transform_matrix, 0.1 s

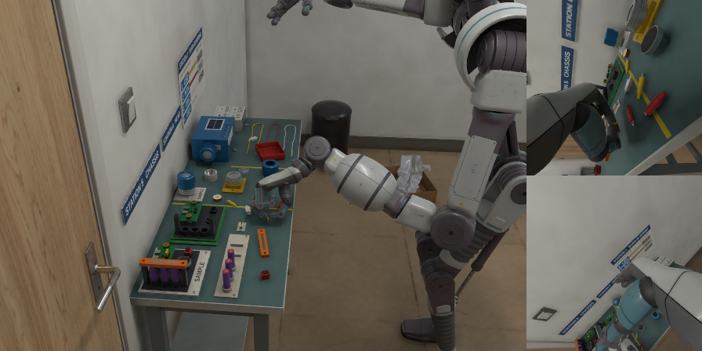R 603 25 1372, 46 73 -51, 70 -65 -30, 119, tips 21 -14 152, 30 130 154, 6 130 155. L 643 278 828, 9 65 -75, -99 -4 -15, 0, tips 24 -47 133, 28 -67 135, 9 -55 79. Base. Camera 504 1614 1807, 10 -85 -52, -99 -11 -1
right matrix: 0.555 0.696 0.456 0.603 0.220 -0.651 0.726 0.025 0.802 -0.302 -0.514 1.372; gripper: 0.119; thumb: 0.021 -0.014 0.152; index: 0.030 0.130 0.154; middle: 0.006 0.130 0.155
left matrix: 0.129 -0.987 0.091 0.643 -0.757 -0.039 0.652 0.278 -0.640 -0.153 -0.753 0.828; gripper: 0.000; thumb: 0.024 -0.047 0.133; index: 0.028 -0.067 0.135; middle: 0.009 -0.055 0.079
base: 0.000 0.000 0.000

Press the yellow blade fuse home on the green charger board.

left matrix: 0.129 -0.989 0.075 0.642 -0.859 -0.074 0.506 0.277 -0.495 -0.130 -0.859 0.828; thumb: 0.025 -0.050 0.132; index: 0.028 -0.064 0.134; middle: 0.009 -0.055 0.080
